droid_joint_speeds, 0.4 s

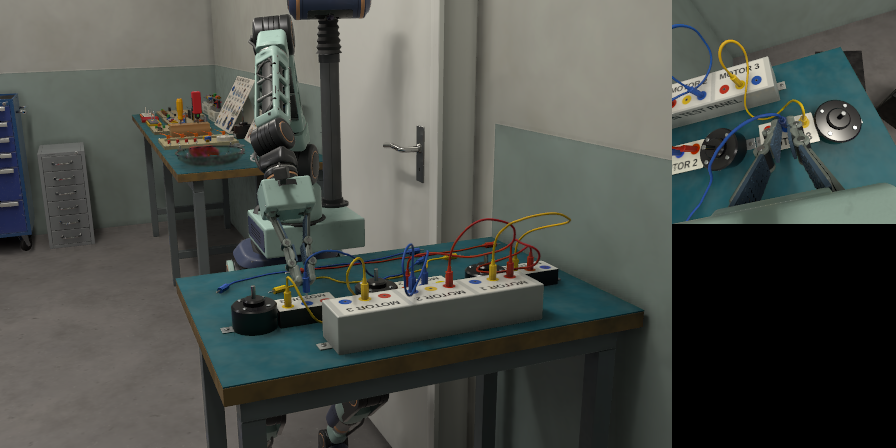R joints 31 21 13 108 28 18 -46, 628 -154 906, 61 1 -79, 2 -100 0, 11. Torso joints 219. Base. Camera 1827 -480 1333, -92 30 -26, 32 95 -2

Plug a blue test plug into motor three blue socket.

[0.01, 0.03, 0.02, 0.04, 0.01, -0.08, -0.02, 1.00, 0.000, 0.000, 0.000, 0.000]
